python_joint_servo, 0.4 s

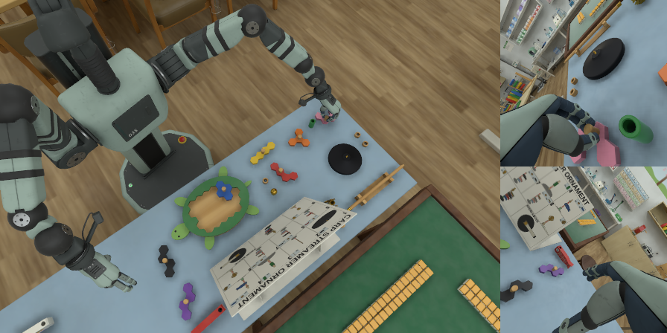R joints 170 -6 -36 118 -31 -20 -11, 459 -322 959, 0 0 -100, 100 0 0, 81, tips 13 -11 103, 20 89 104, 5 90 105, -8 33 56. L joints 137 45 -17 80 -4 -11 -35, 530 549 750, 1 1 -100, -97 -22 -1, 7, tips 13 -27 104, 20 -47 105, 6 -46 105, -8 -34 54. Torso joints 551. Base. Camera 732 -116 1797, -25 27 -93, 73 68 0
right.servo_j([2.965, -0.101, -0.631, 2.059, -0.545, -0.346, -0.199])
right.gripper.move(0.081)
right.move_thumb(0.013, -0.011, 0.103)
right.move_index(0.020, 0.089, 0.104)
right.move_middle(0.005, 0.090, 0.105)
right.move_ring(-0.008, 0.033, 0.056)
left.servo_j([2.396, 0.785, -0.299, 1.405, -0.074, -0.192, -0.611])
left.gripper.move(0.007)
left.move_thumb(0.013, -0.027, 0.104)
left.move_index(0.020, -0.047, 0.105)
left.move_middle(0.006, -0.046, 0.105)
left.move_ring(-0.008, -0.034, 0.054)
torso.move(0.551)
base.move(0.000, 0.000, 0.000)

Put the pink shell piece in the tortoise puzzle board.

right.servo_j([2.964, -0.099, -0.632, 2.061, -0.545, -0.342, -0.201])
right.move_thumb(0.013, -0.010, 0.103)
right.move_index(0.019, 0.089, 0.104)
right.move_ring(-0.008, 0.033, 0.055)
left.servo_j([2.547, 0.750, -0.333, 1.460, -0.021, -0.263, -0.642])
left.gripper.move(0.000)
left.move_thumb(0.013, -0.032, 0.103)
left.move_index(0.019, -0.045, 0.104)
left.move_middle(0.005, -0.042, 0.104)
left.move_ring(-0.008, -0.034, 0.051)
torso.move(0.552)
